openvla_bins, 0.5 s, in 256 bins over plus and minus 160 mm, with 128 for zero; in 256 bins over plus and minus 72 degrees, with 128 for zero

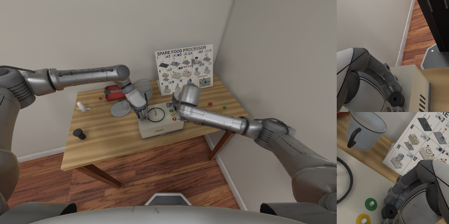R 48 -23 731, 0 61 79, -21 -78 59, 22, tips 15 30 135, 26 68 135, 7 68 135, -11 46 61. L -151 21 696, 1 62 78, -77 -50 40, 22, tips 15 -30 134, 26 -67 135, 6 -69 136, -11 -47 61. Base. Head 0 52. Camera 686, 0 -62 -79

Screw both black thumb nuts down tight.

128 127 125 127 73 57 83 128 124 129 128 133 128 128 133 128 128 126 132 128 126 126 128 73 58 85 127 133 128 127 121 128 128 122 127 128 130 132 128 128 128 128 128
